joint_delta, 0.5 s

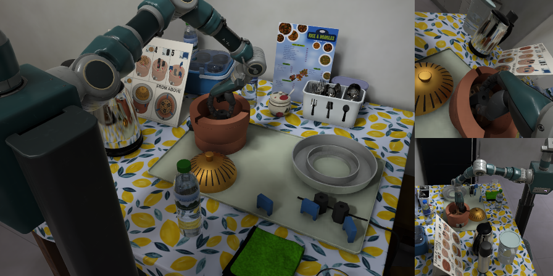R joints -38 111 -83 76 -112 -76 -156, 93 -643 151, -1 1 -100, 94 33 -1, 31, tips 14 23 124, 23 69 125, 7 70 126, -10 42 56, -22 42 51. Torso joints 808. Base. Camera -560 183 845, 53 -60 -60, -77 -63 -4

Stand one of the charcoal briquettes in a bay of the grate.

R501471525481490526499502t500499500i500501500m500501500r500499500l500500500 B500500500
